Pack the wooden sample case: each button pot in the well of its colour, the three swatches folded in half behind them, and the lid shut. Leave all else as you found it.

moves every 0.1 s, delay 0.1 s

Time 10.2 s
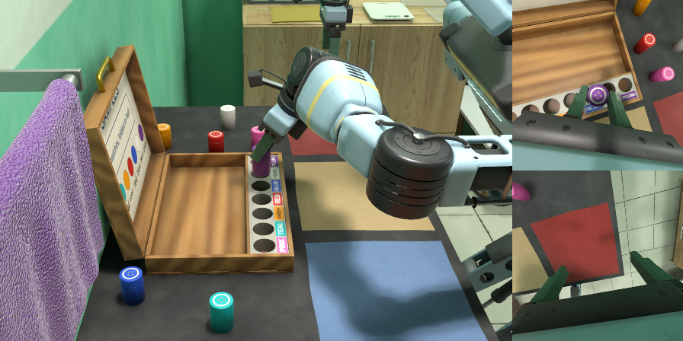C531 R546629592500600499497501600110e611568633 L504643503456587523546500589034e551601416

L498500534500506500500
L498502527500504500500
L499505519500503500500
L499508512
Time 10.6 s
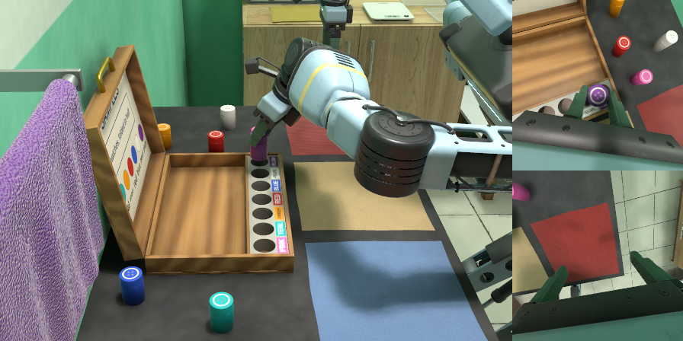C531 R546629592500600499497501600110e611568633 L503643518458587526553500585034e549601429

L499509508
L500506504
hold
hold
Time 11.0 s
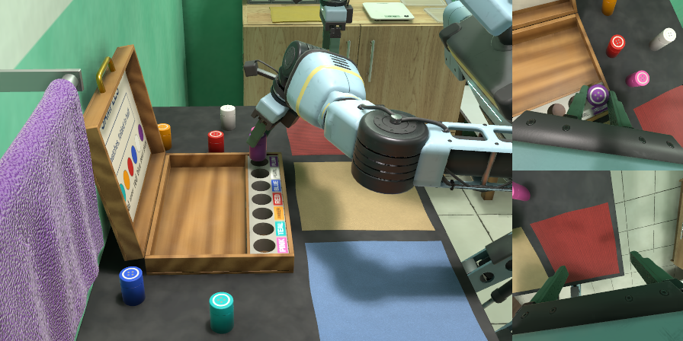C531 R546629592500600499497501600110e611568633 L502646522458587527554500584034e549603433

L500500499
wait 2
L500501500
L501502501
L502503502
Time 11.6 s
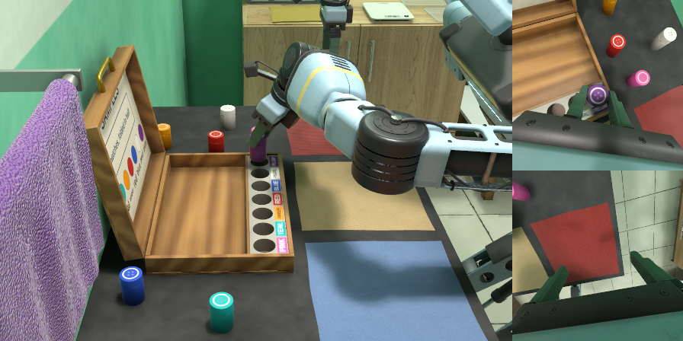C531 R546629592500600499497501600110e611568633 L502647522458587527554500584034e549603433

L502503502
L501504500
L500505500
L500505500
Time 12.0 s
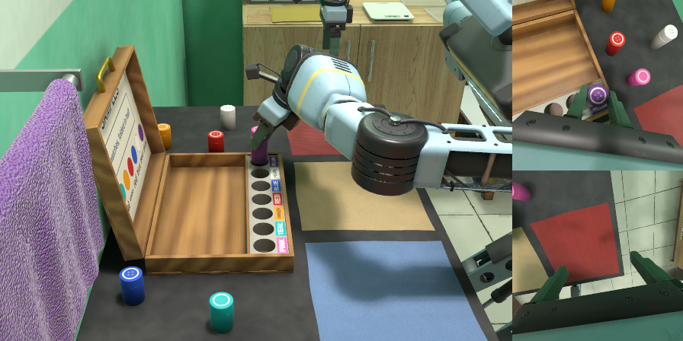C531 R546629592500600499497501600110e611568633 L503648522458587527554500584034e549604433

L500505500
L500506500
L500506500
L500505500
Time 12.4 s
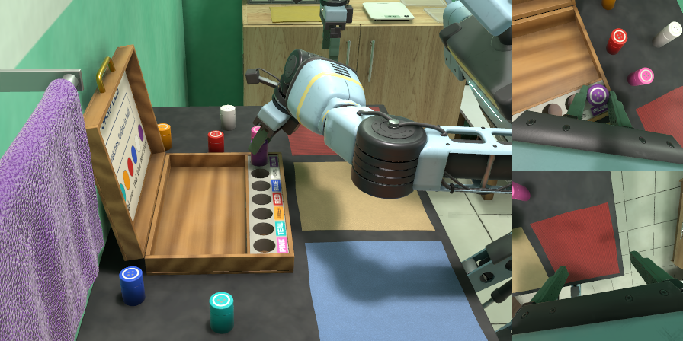C531 R546629592500600499497501600110e611568633 L503651522458587527554500584034e549605433

L500505500
L500505500
L500505500
L500505500
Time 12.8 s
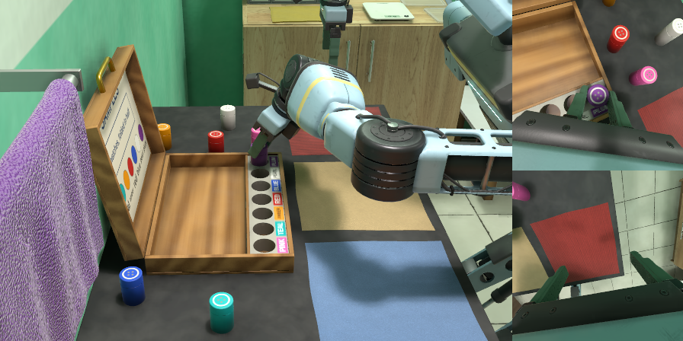C531 R546629592500600499497501600110e611568633 L503653522458587527554500584034e549606433

L500505500
L500505500
L500506500
L501506500
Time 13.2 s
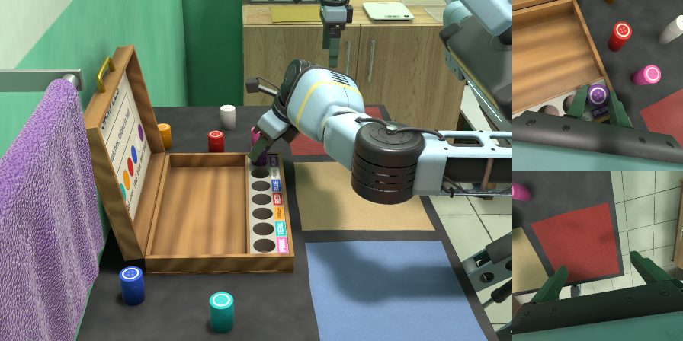C531 R546629592500600499497501600110e611568633 L503655522458587527554500584034e549607433

L501505500
L500505500
L500500500500500500500
hold
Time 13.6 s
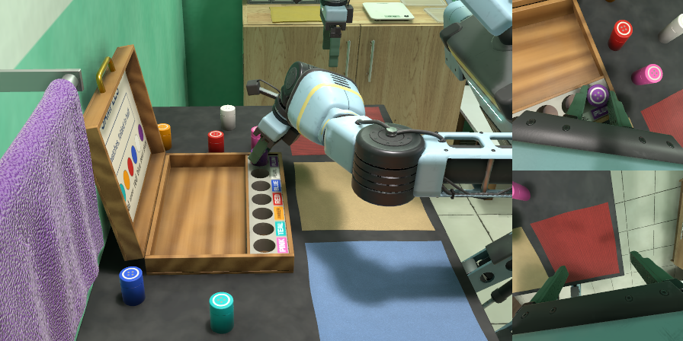C531 R546629592500600499497501600110e611568633 L503656522458586527554500584034e549608433

hold
hold
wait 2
L500500500500501500514
hold
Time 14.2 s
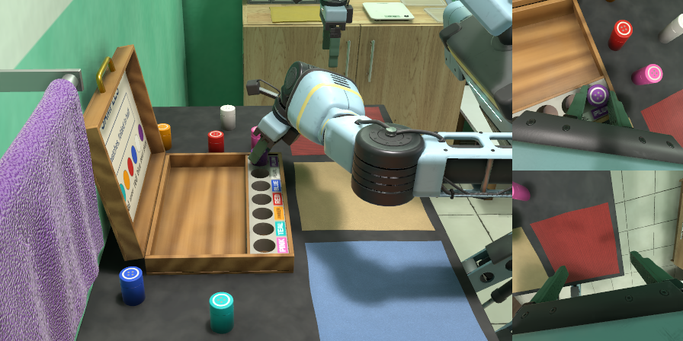C531 R546629592500600499497501600110e611568633 L503656522458587527554500584034e549608433

hold
hold
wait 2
L501494500
L502487500
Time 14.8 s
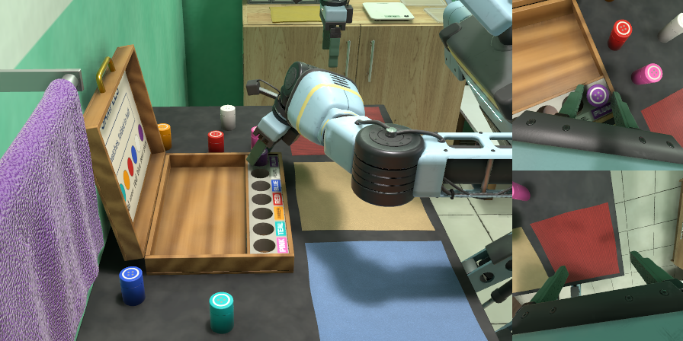C531 R546629592500600499497501600110e611568633 L503656522458587527555500584048e549608432

L502479499500499500500
L503475497500499500503
L502479494500499500500
L500487488500498500500
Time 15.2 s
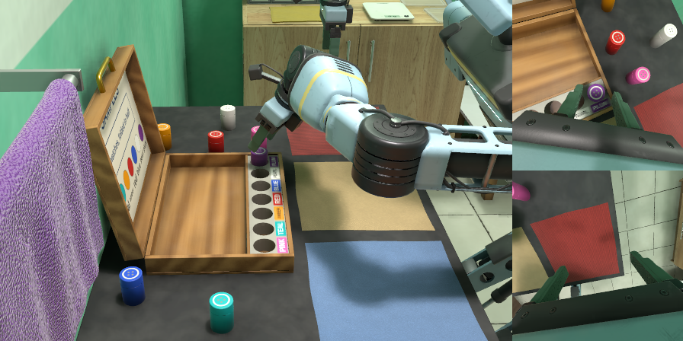C531 R546629592500600499497501600110e611568633 L504647522457586527554500584051e549604432

L498492479500496500500
L497494471500495500504
L497495462500495500500
L496496456500494500500
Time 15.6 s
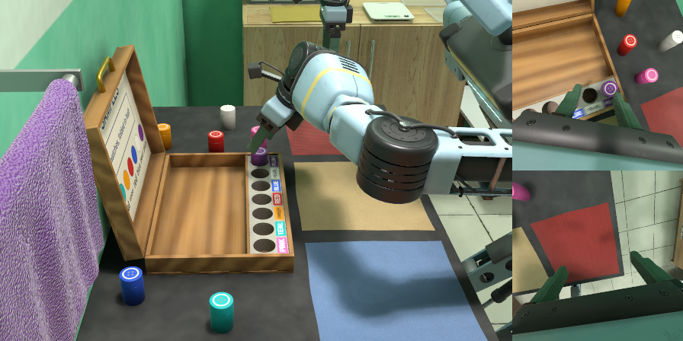C531 R546629592500600499497501600110e611568633 L503643511456586524549500587055e550601425

L495497451500494499500
L494498448499493499503
L494498446499493500500
L495499447500493500500
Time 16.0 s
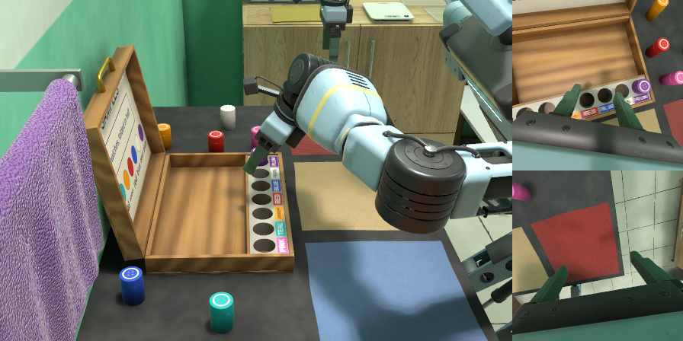C531 R546629592500600499497501600110e611569633 L501642490454587520540500592058e554601408

L495499448500493500500
L495500451500493500500
L495501455500494500500
L496501457500494499500
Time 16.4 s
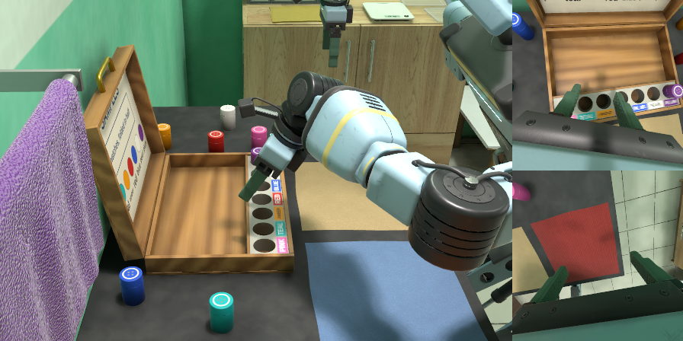C531 R546629592500600499497501600110e611569633 L499642467452586515530500595058e561602392

L496502457499494499500e517498477
L496503458499494500500
L496504458500494500500
L497506457500494500500
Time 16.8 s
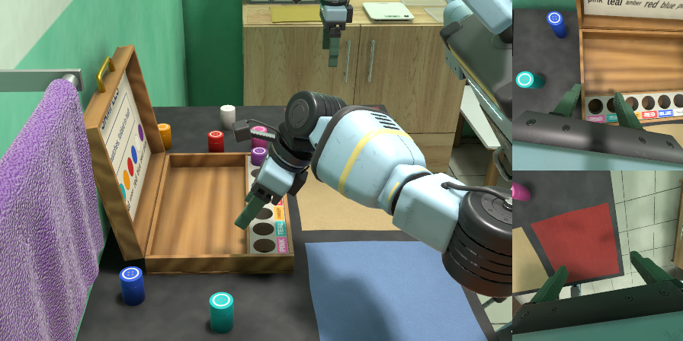C531 R546629592500600499497501600110e611568633 L497643449451587511522500598058e569602381

L496505457500494500500
L496506458500494500500
L496507458500494500500
L496508459500494500500
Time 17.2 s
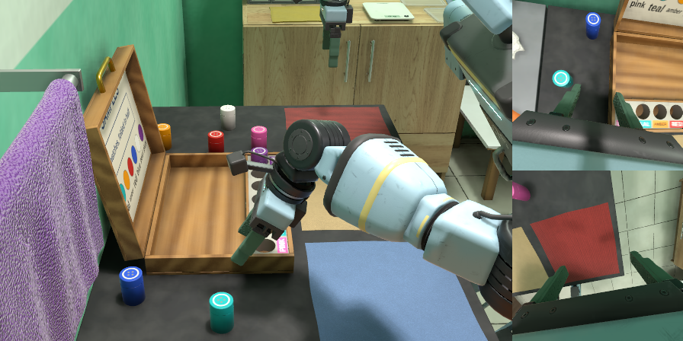C531 R546629592500600499497501600110e611568633 L495645430451587506513500599058e577605373

L497507464500495500500
L497506471500496500500
L498504480
L499503487499498500500
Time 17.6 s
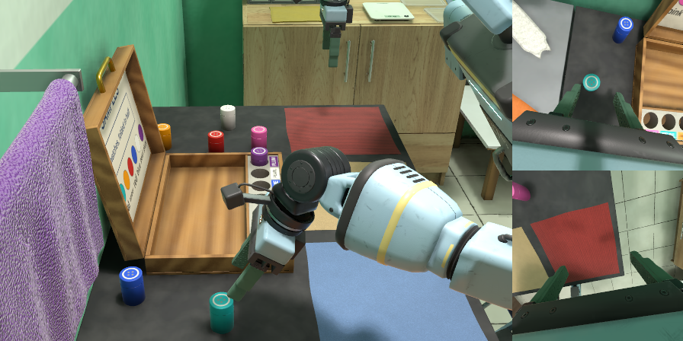C531 R546629592500600499497501600110e611568633 L494648415450587503506500600058e584606368

hold
L500500498
hold
hold
L499502500
